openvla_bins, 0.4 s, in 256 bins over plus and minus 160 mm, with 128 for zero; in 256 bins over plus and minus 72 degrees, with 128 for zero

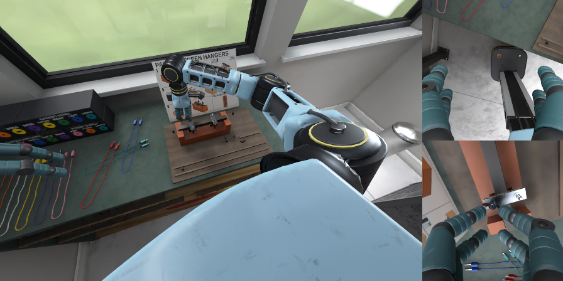R -115 -112 632, 0 52 85, 1 85 -52, 14, tips 18 -16 131, 19 15 131, -19 15 131, -19 -15 131. L -342 78 246, 0 52 85, 81 -50 31, 112, tips 19 66 131, 19 -66 131, -19 -66 131, -19 66 131. Base. Head -36 58. Camera 630, 0 -52 -85

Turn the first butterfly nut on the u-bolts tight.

133 141 133 128 95 73 32 128 128 128 128 128 128 128 128 128 128 128 128 128 128 128 128 128 128 255 128 128 128 128 128 128 128 128 128 128 128 128 128 128 128 128 128
